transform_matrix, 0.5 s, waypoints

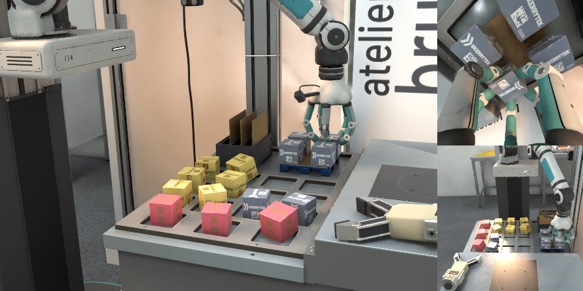R 644 330 69, 1 0 -100, -5 100 0, 51, tips 0 -34 147, 31 -10 147, 18 28 146, -18 28 146, -32 -11 147. Base. Camera 978 -974 446, -43 86 -28, 90 43 -4
matrix: -0.999 -0.051 0.005 0.644 -0.051 0.999 0.002 0.330 -0.006 0.002 -1.000 0.069; gripper: 0.051; thumb: 0.000 -0.034 0.147; index: 0.031 -0.010 0.147; middle: 0.018 0.028 0.146; ring: -0.018 0.028 0.146; little: -0.032 -0.011 0.147
base: 0.000 0.000 0.000

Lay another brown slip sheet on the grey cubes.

matrix: -0.999 -0.038 0.035 0.637 -0.038 0.999 0.003 0.328 -0.036 0.002 -0.999 0.106; gripper: 0.077; thumb: 0.000 -0.048 0.146; index: 0.045 -0.015 0.146; middle: 0.028 0.039 0.147; ring: -0.028 0.039 0.147; little: -0.045 -0.014 0.146
